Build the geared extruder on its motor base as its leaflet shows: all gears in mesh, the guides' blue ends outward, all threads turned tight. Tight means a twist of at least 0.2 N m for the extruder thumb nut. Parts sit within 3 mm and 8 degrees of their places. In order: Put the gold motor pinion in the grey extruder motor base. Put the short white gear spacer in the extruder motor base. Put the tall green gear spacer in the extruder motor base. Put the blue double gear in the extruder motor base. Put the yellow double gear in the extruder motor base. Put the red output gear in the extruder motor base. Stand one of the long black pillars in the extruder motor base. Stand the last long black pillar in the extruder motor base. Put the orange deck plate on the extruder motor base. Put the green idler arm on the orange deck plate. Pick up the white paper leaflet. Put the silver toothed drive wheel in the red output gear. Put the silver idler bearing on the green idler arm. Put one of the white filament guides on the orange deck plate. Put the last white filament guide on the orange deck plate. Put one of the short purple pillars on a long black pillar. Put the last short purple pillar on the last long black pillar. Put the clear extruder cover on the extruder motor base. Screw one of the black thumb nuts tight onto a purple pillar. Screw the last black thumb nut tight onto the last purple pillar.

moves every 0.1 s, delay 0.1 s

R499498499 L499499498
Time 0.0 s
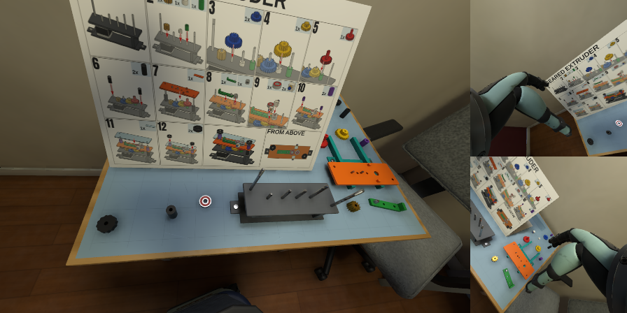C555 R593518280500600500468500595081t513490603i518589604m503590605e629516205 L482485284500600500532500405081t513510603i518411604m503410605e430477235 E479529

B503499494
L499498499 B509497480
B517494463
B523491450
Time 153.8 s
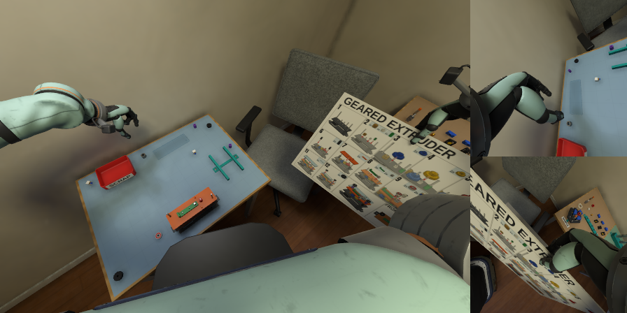C558 R612586316466587463558550564000t512533603i517543604m503543604e627536244 L415614344500600500484500401023t513486605i512437605m505464563e371553262 E487554

L480547511501486500500t500499500i500502500m499500500
L480548511501487500500t500499500i500498500m499500500
L480548511500487500500e513529510
L480547511500486500500e516529511
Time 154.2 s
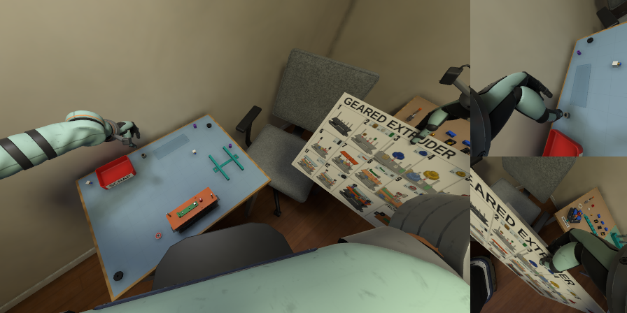C558 R612586316466587463558550564000t512533603i517543604m503543604e627536244 L407633349500600500502500400019t513484604i513440605m505464562e374564264 E487554

L480547511501486501500e519531511
L481546511501487501500
L484537509501490501500
L489526506501492500500
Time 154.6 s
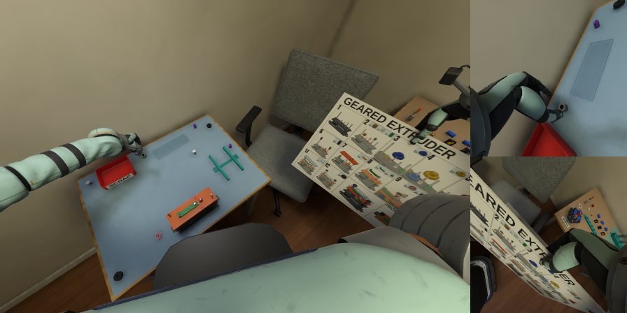C558 R612586316466587463558550564000t512533603i517543604m503543604e627536244 L399655354500600499522499402021t513484604i513437605m505464562e383577269 E487554

L494513502
hold
hold
L499499500
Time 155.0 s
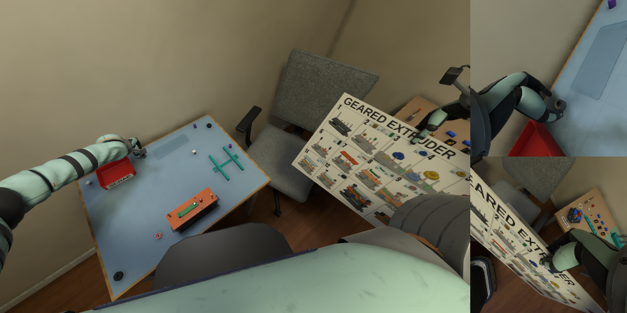C558 R612586316466587463558550564000t512533603i517543604m503543604e627536243 L396662356501600500529500404021t513484604i513437605m505464562e387582271 E487554

L499499500
hold
hold
hold
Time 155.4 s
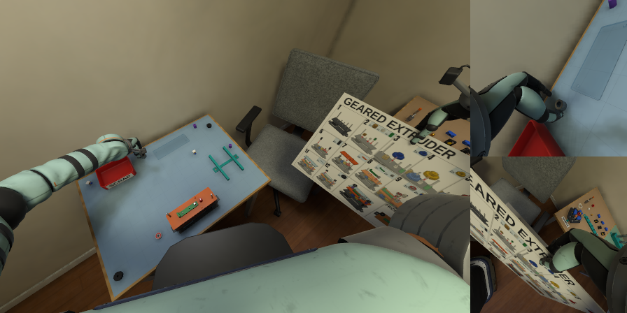C558 R612586316466587463558550564000t512533603i517543604m503543604e627536243 L396662356500600500529500404021t513484604i513437605m505464562e387582271 E487554

L499498499
hold
hold
L500504499t500497500i500503500m501500500
L500510499t500495500i500505500
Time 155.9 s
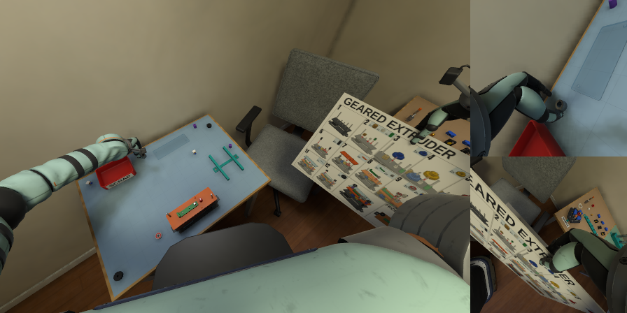C558 R612586316466587463558550564000t512533603i517543604m503543604e627536244 L396663356500600500529500404021t513484604i513438605m505464562e388582271 E487554

L500511498500499500500i500505500
L500509498t500496500i500505500
L500505499t500496500i500505500
Lt500496500i500505500
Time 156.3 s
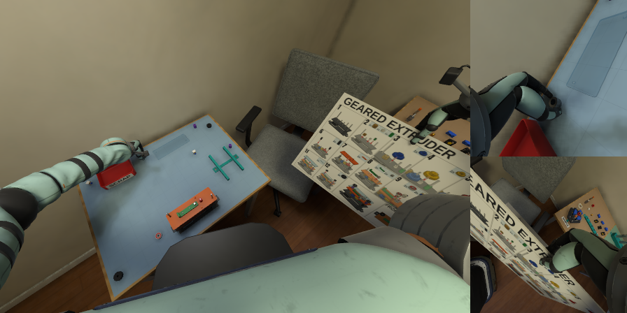C558 R612586316466587463558550564000t512533603i517543604m503543604e627536243 L396667356500600500530500404013t513479604i513444605m506464562e390585272 E487554

Lt500496500i500505500
Lt500496500i500506500
Lt500496500i501506500
Lt500497499i501504499
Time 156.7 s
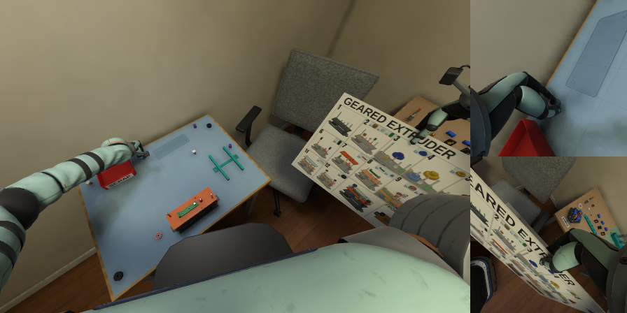C558 R612586316466587463558550564000t512533603i517543604m503543604e627536243 L396667356500600500530500404008t513476605i513448606m506464562e390585272 E487554

Lt501492498i502508497m500500498
Lt501487496i502513495m500500497
L500498498
L506491494500501500500t501485495i501513495m500500497
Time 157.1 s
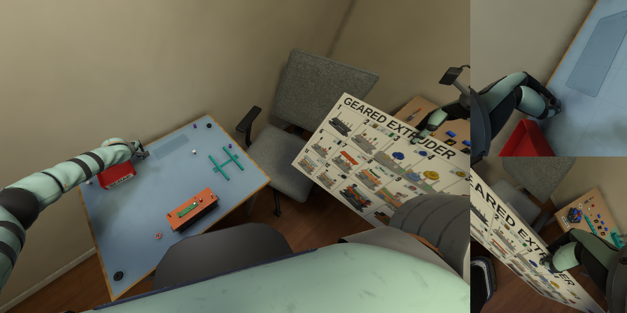C558 R612586316466587463558550564000t512533603i517543604m503543604e627536243 L396667356500600500530500404006t513475604i513449605m506464560e390585272 E487554

L513484488500502500500t501486496m500500497
L523480480500503500500
L532478474501505500500i502513495m500500497
L535478471500505500500e485493486
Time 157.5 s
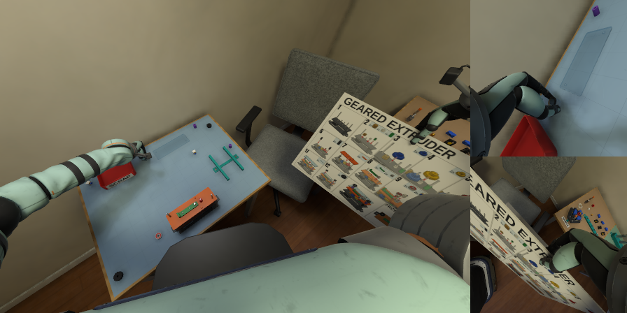C558 R612586316466587463558550564000t512533603i517543604m503543604e627536243 L404661350500600500526500403006t513475604i513449605m506463557e385583267 E487554

L536478471500505500500e489492490
L536479472500505499500m500500498
L537480471500505499500
L537482470499505500500
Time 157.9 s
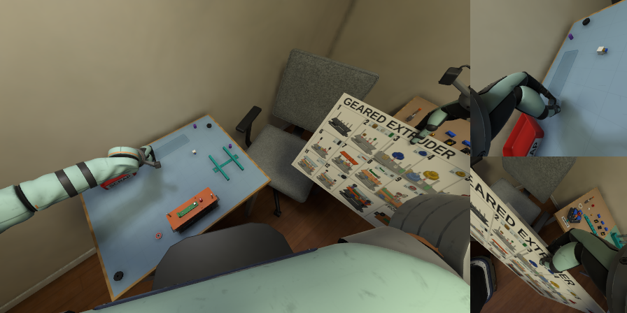C558 R612586316466587463558550564000t512533603i517543604m503543604e627536244 L420652338500600501519501402006t513475604i513450605m506463555e379581261 E487554

L537483470499505500500m500499498
L538485470500506500500
L538487469500506500500e504507502
L538489469500505499500e507509504
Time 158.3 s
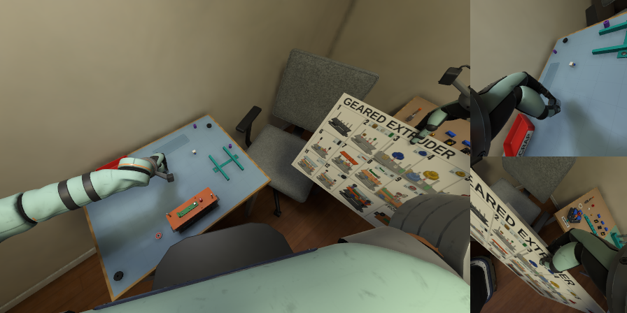C558 R612586316466587463558550564000t513533603i517543604m503543604e627536244 L439644323499600502509502400006t513475604i513450605m506462553e379583260 E487554

L538491469500505499500
L539493469499505500500
L539494469499505500500
L538494469500506500500
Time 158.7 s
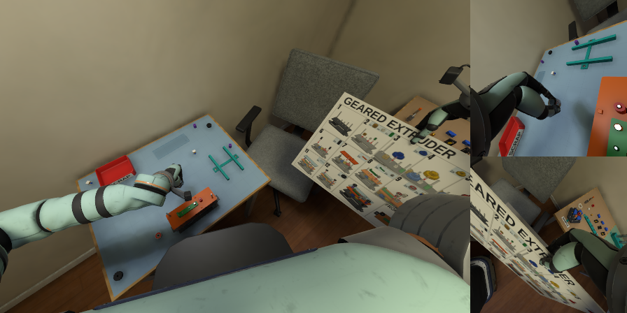C558 R612586316466587463558550564000t512533603i517543604m503543604e627536244 L454641311499600501503501400006t513475604i513450605m506462553e383588261 E487554

L536494471500505500500e522521504
L528497476500504500500e520517504
L519499484500503500500
L509500492
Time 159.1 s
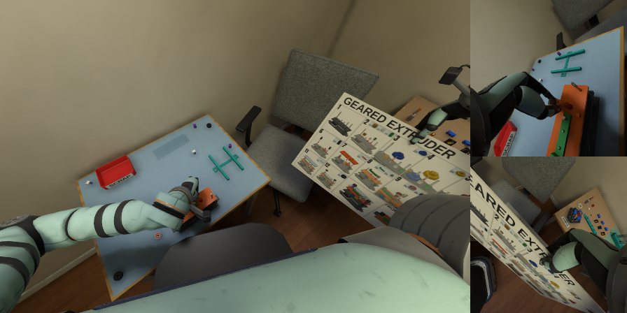C558 R612586316466587463558550564000t512533603i517543604m503543604e627536244 L468640300499600502496502400006t513475604i513450605m506462553e392598262 E487554

L502499497
hold
Rt505536476
hold
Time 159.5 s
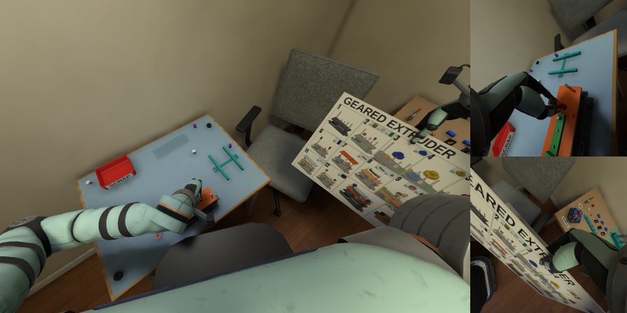C558 R612586316466587463558550564000t512533603i517543604m503543604e627536244 L470640299499600502495501400006t513475604i513450605m506462553e395600262 E487554

hold
L499500499
hold
L499499498
hold
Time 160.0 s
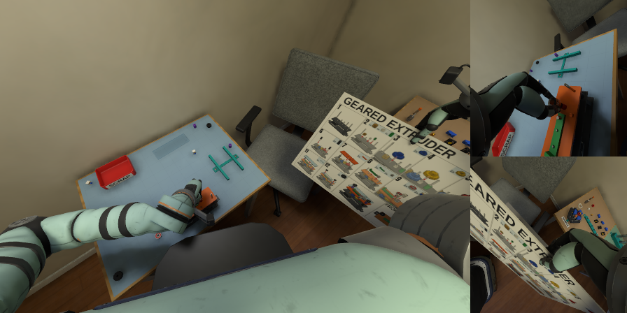C558 R612586316466587463558550564000t512533603i517543604m503543604e627536244 L470640299499600501495501400006t513475604i513450605m506462553e395600262 E487554

hold
hold
L499500499t502488497i502510497
L499501499501500499500t502490498i501508498
L500502499t502492498i501507498
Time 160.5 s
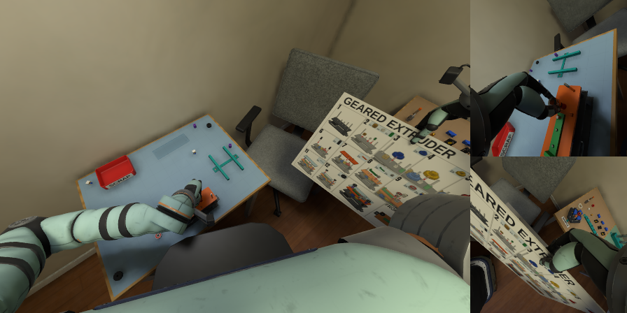C558 R612586316466587463558550564000t512533603i517543604m503543604e627536244 L469640299500600502495502400007t513475604i513449605m506462553e394600261 E487554

L500504499500500499500t501493498i501507498
L499504499m500500501
L499504498t500494498i501507498
L499504499i501506498m500500502
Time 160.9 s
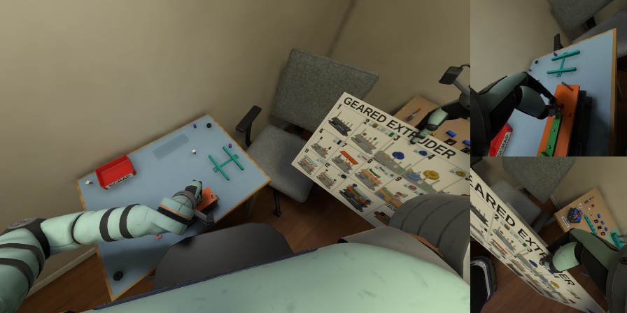C558 R612586316466587463558550564000t512533603i517543604m503543604e627536244 L470643298500600502495502400007t514475604i513448606m506462553e394600261 E487554

L499504499t500495499
L499504499
L499504499m500500501
L499504499i500505499
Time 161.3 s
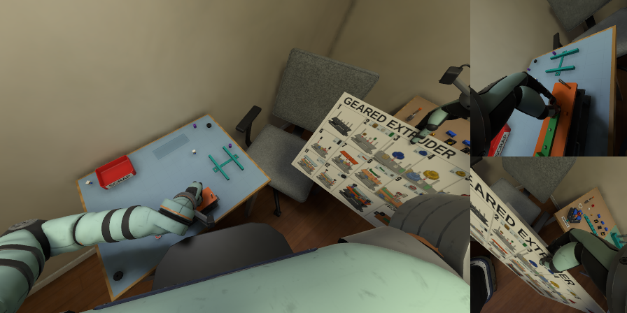C558 R612586316466587463558550564000t512533603i517543604m503543604e627536244 L470645298500600502495502400007t514476605i513449605m506462555e394600260 E487554

Lm500501501
L500500499
hold
hold
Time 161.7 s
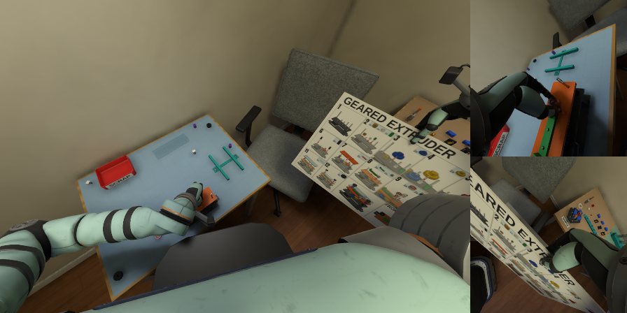C558 R612586316466587463558550564000t512533603i517543604m503543604e627536244 L470646299500600502495502400007t514475605i513448606m506463555e394601260 E487554

hold
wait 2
L499500499t500496499i501504499m500500501
Lt500498500i500502500m500500501
Lt500501500i500499500m500500499
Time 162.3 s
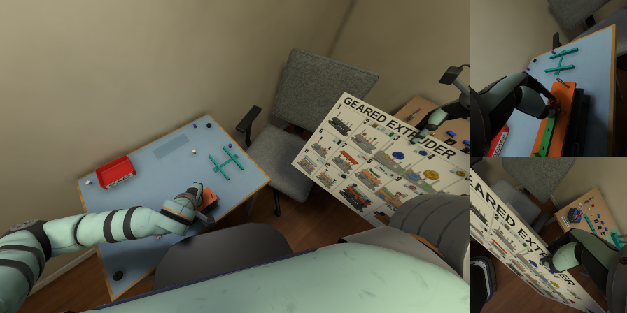C558 R612586316466587463558550564000t512533603i517543604m503543604e627536244 L470646299501600502495502400007t513475605i513448606m506463556e394601260 E487554

L499499499t500501500i500499500m500500499
Lt500502500i500498500
L499497499t500503500i500497500
L495487500t500506500i500494500m500500501e495492504
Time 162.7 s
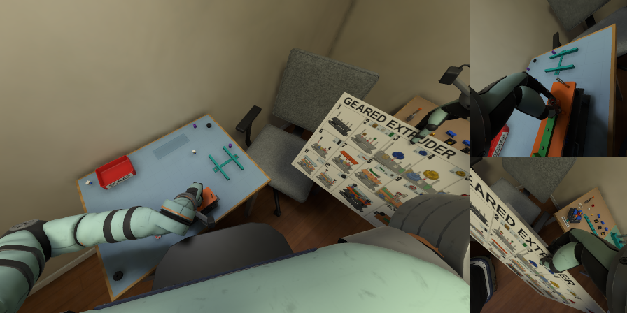C558 R612586316466587463558550564000t512533603i517543604m503543604e627536244 L470646299500600502495502400009t513477605i513447606m506463555e394601260 E487554

L488478503t500505500m500501503
L472485511t500502500m500502503
L456498517499500500500m499500505
L450503520m499499504
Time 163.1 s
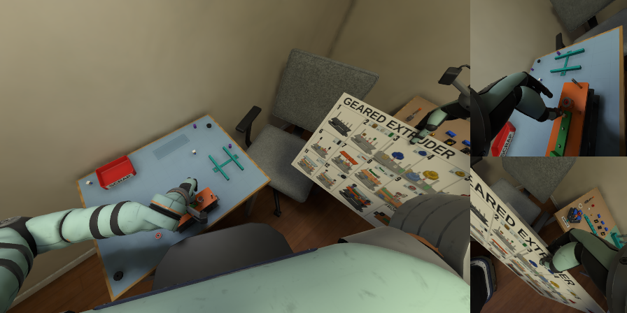C558 R612586317466587463558550564000t512533603i517543604m503543604e627536244 L463641301500600502495502400016t513482605i513441606m506464557e388595261 E487554

L451504519499500500500m499499504
L460503515m500500502e480473491
L471501511m500500501e487480495
L484500506
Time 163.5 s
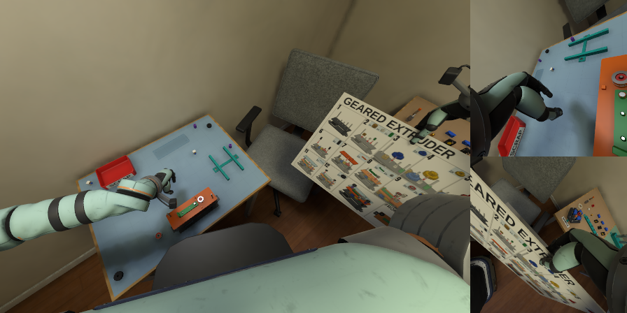C558 R612586317466587463558550564000t512533603i517543604m503543604e628536244 L444643310501600500495500400016t513481605i513441606m505464562e376581255 E487554

hold
hold
hold
hold
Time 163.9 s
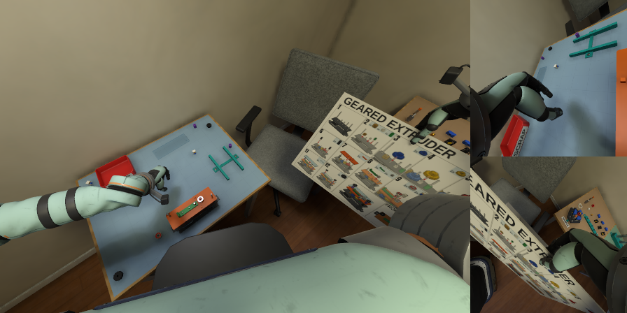C558 R612586316466587463558550564000t512533603i517543604m503543604e627536244 L439643312500600500495500400016t513481605i513441606m505464562e374578254 E487554

B500501499
B496509498
B491522497
Rt504536477i497477486 Lt499499500 B488530497
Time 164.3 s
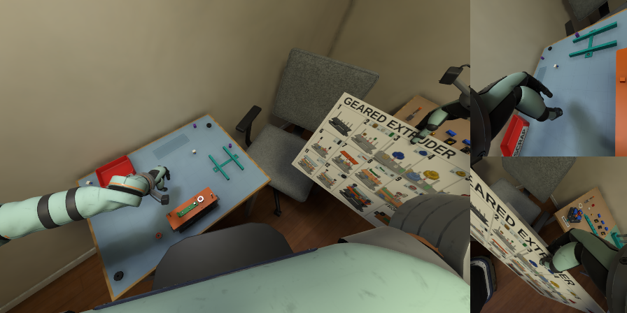C558 R611586316466586463558550564000t512533603i517543604m503543604e626536243 L439643311500600500495500400016t513481605i513441606m505464562e373578253 E487554

B489527497
B493516498
L503499502
Ri497479487
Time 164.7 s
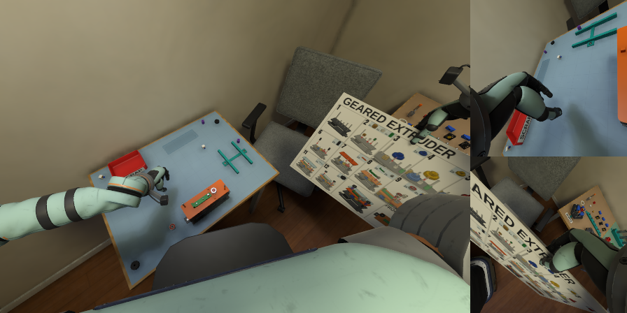C557 R613584317467587464559549564000t512533603i518542604m503543604e631536247 L441643313502600501495501400015t513480605i513441606m505464562e378578257 E487554

hold
hold
hold
Ri497478486
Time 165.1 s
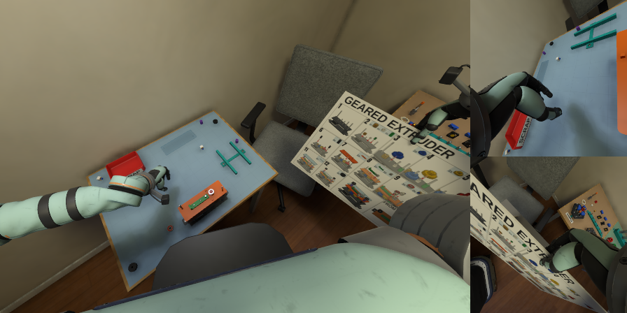C558 R611586316466586463558551564000t512533603i518542605m503543604e626536242 L439643311500600500495500400015t513480605i513441606m505464562e372578253 E487554

hold
hold
hold
hold
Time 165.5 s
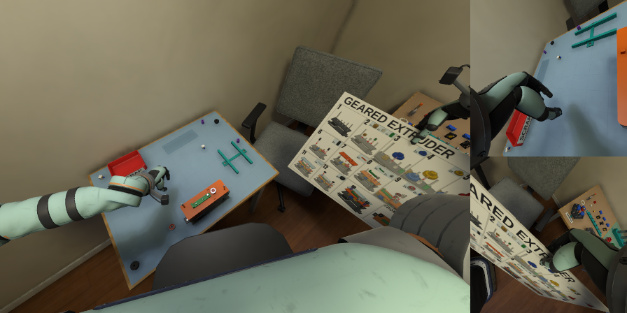C558 R612585317466587463559550564000t512533603i518542604m503543604e628536244 L440643312501600500495500400015t513480605i513441606m505464562e375578255 E487554

L500498498500501500500
L498498494498504501500
L496498489495509503500e496492500
L495497484492514504500e495488498
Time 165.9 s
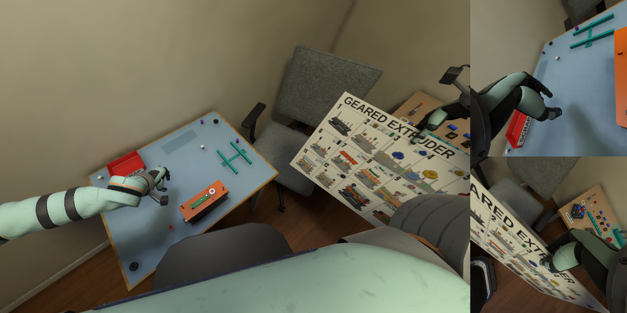C558 R612586316466587463558550564000t512533603i518542604m503543604e627536244 L439643310499600498490498400015t513480605i513441606m505464562e373576254 E487554

L496494481490520505500e493483498
L496491477489525505500e492478498
L496488472489528503500e490475496
L496483470490531501500e490472494
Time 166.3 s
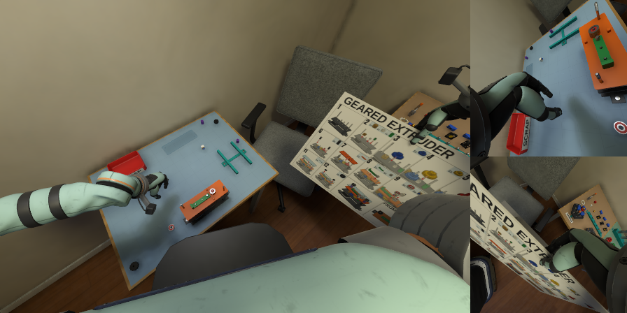C558 R612586317466587463558550564000t512533603i518542604m503543604e627536244 L437641302490599486464484408015t513480605i513441606m505464562e371570254 E487554

L498479470491533498500e491471492
Rt506536476i497479487m501486491 L500475472493533495500
L502473474497531493500
L504472478500528491500
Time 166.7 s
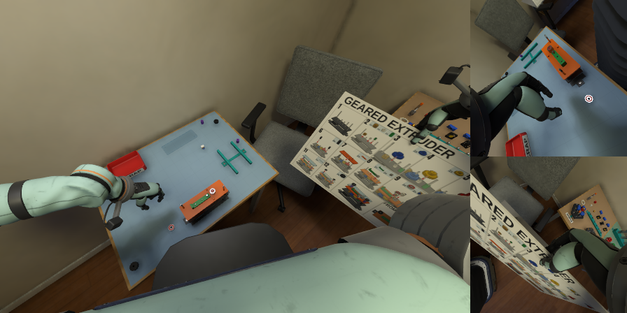C558 R612586316466587463559550564000t512533603i518542604m503543604e627536244 L436632289483597481425475438015t513480605i513441606m505464562e367557250 E487554

L505471482502525489500e495473487
L506472485505521488500e497476486
L507475489506517489500e497480487
L506479492506513491500e499486490
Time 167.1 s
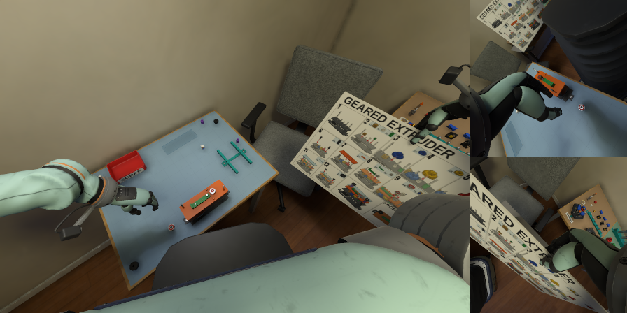C558 R612586316466587463558550564000t512533603i518542604m504543604e627536244 L439620282493599491405490471015t513480605i513441606m505464562e364546243 E487554

L504483495506510493500e498489492
L503488497505506495500e500492494
L501493498502503497500
hold
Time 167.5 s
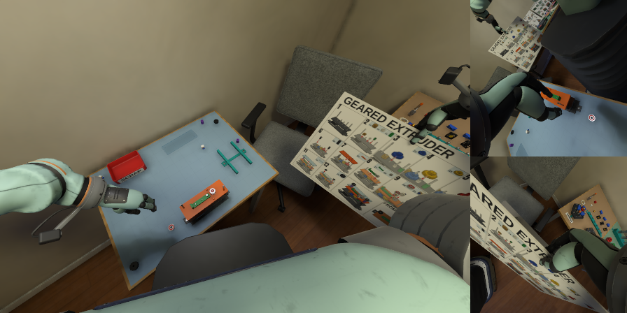C558 R612586317466587463558550564000t512533603i518542604m504543604e627536244 L442613280503600500401503486015t513480605i513441606m505464562e364540240 E487554

hold
L500499499
Lt500502500i499498500
Lt500509501i499489501
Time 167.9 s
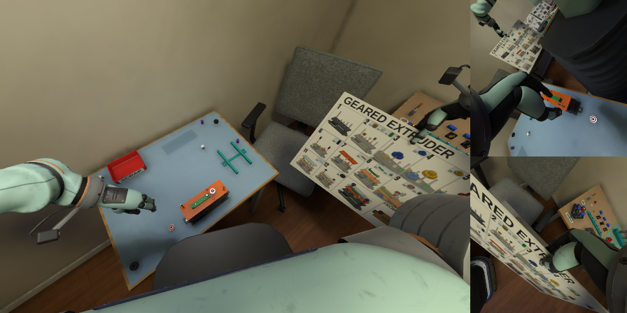C558 R612586317466587463558550564000t512533603i518542604m504543604e627536244 L442613280504600500401504487015t513480605i513441606m505464562e364540240 E487554

Lt500520501i499479500
Lt500526499i500474498
L499498499501500500500t500523498i501480497
hold
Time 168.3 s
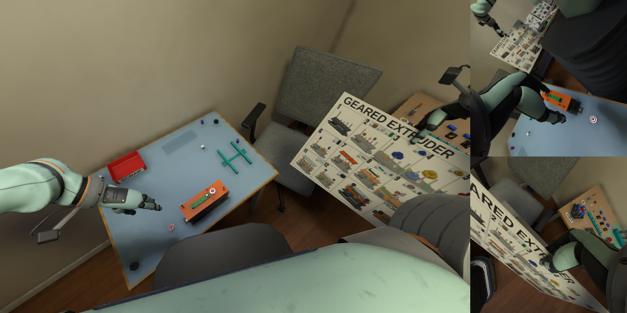C558 R612586317466587463558550564000t512533603i518542604m504543604e627536244 L442613280504600500401503487041t512496606i512422606m505464562e364540240 E487554

hold
hold
L500507499t500497501i500501500
L500516499500501500500t501491500i500506502
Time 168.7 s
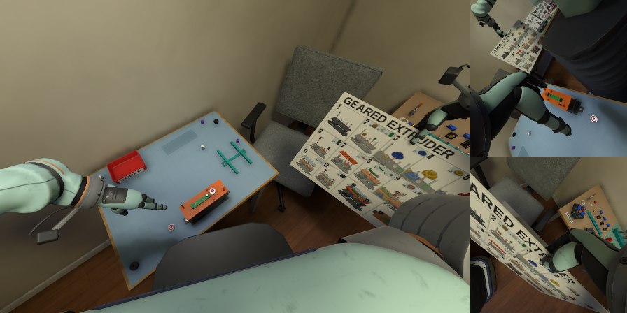C558 R612586317466587463558550564000t512533603i518542604m504543604e627536244 L442612280503600501401504487060t512510603i513411604m505464562e364540239 E487554

L499521498500502500500t501487496i500511497
L499524498500503500500t500486490i500515491
L500527499500503500500t500489487i500512488
L500529499500503500500t500491490i500509489
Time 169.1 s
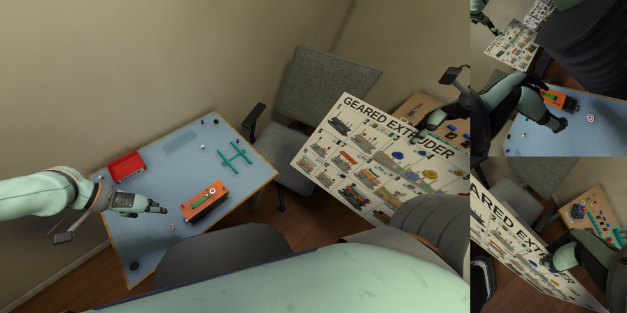C558 R612586317466587463558550564000t512533603i518542604m504543604e627536244 L442622280504600500401504490041t513497601i513424603m505464562e364546242 E487554

L499530499501503500500t500490494i500509494
L499530499501502500500t500499500i500501500
L499530498500502500500t500497499i500502499m500500498
L499531498500503501500t500498499i500501499m500499500
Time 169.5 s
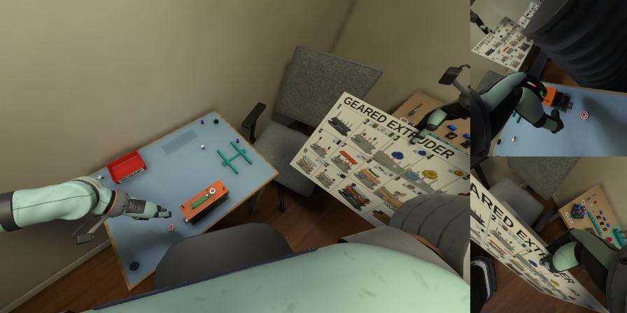C558 R612586317466587463558550564000t512533603i518542604m504543604e627536244 L442636280504600500400504494025t513487591i513434592m505464562e365556246 E487554

L500531499501503501500i501505497
L500530499501503500500i501504499m500500498e506519508
L499530499500503500500i500502500m500500501
L499529499500502500500t500501500
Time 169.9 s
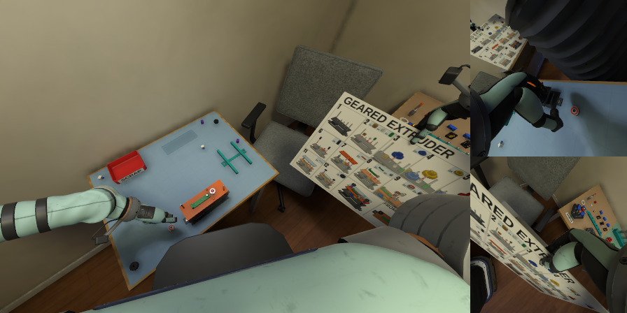C558 R612586317466587463558550564000t512533603i518542604m504543604e627536244 L442650280504600500400504499023t513485590i514437591m505463561e368566249 E487554

L499526499501502500500t500499500i500502500m500500499
L499522499501502500500i500500501m500500501
L499519499500502501500i500503500m500500499
L500515499i500499500m500500502
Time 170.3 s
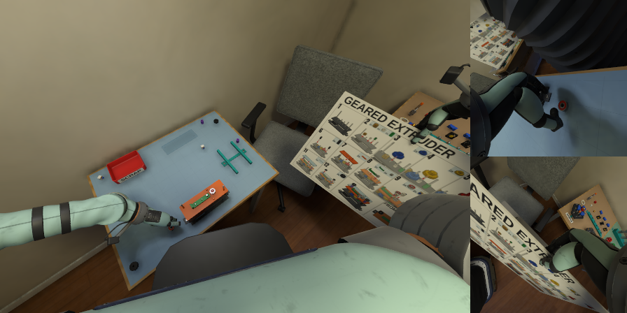C558 R612585316466587463558550564000t512533603i518542604m504543604e627536244 L442663280504600500400504502021t513484590i514438591m505463561e371574250 E487554

L500507499501501500500m500500501
Rt507536476 L499501499i500499500
hold
hold
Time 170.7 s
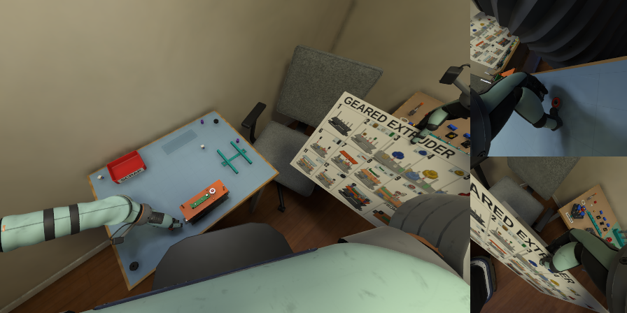C558 R612585316466587463558550564000t512533603i518542604m504543604e627536244 L442667280504600500400504504021t513484590i514438591m505464562e372578250 E487554

hold
hold
L499508499
L499516499
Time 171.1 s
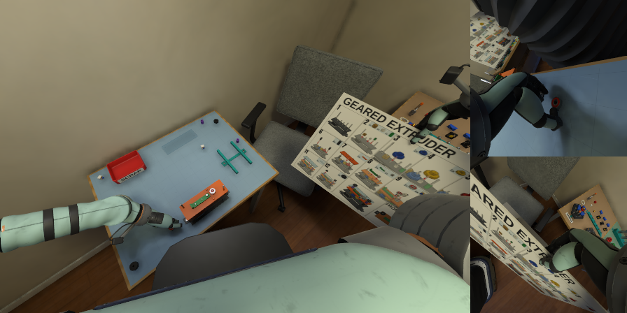C558 R612585316466587463558550564000t513533603i518542604m504543603e627536244 L442667280504600500400503504020t513484590i514438591m505464562e372578251 E487554

L499511498
hold
hold
Lt501498501i500503500
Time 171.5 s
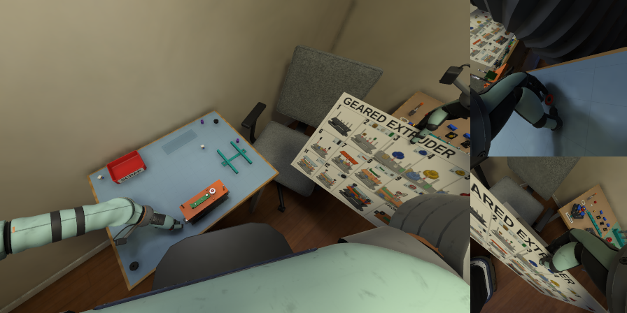C558 R612586316466587463558550564000t513533603i518542604m504543603e627536244 L442672280504600500400504504020t513484590i514438591m505464562e374581250 E487554

Lt501496500i500505500
hold
Lt501496500i500505500
L500499499t501497501i501505501
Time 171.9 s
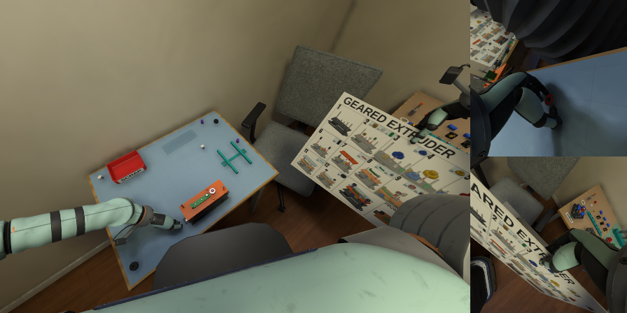C558 R612586316466587463558550564000t513533603i518542604m504543603e627536244 L442672280503600500400503504016t513481590i514442591m505464562e374581250 E487554

hold
Lt501497500i501505500
Lt500497500i500505500
Lt500501500i500501500
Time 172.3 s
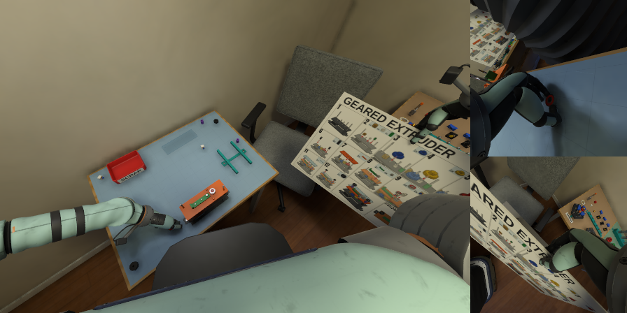C558 R612586316466587463558550564000t513533603i518542604m504543604e627536244 L442672280503600500400503504011t514478590i515446592m505464562e374581250 E487554

Lt500499500i500502499m500500499
Lt500497499i500503498m500500497
Lt500496499i500504498
Lm500500497
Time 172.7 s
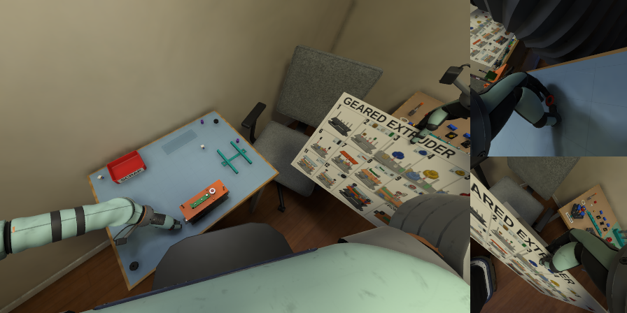C558 R612586316466587463558550564000t513533603i518542604m504543604e627536244 L442672280503600500400503504010t514478590i515447591m505464561e374581250 E487554

Lm500500497
hold
L500497499
L499486499m500500497
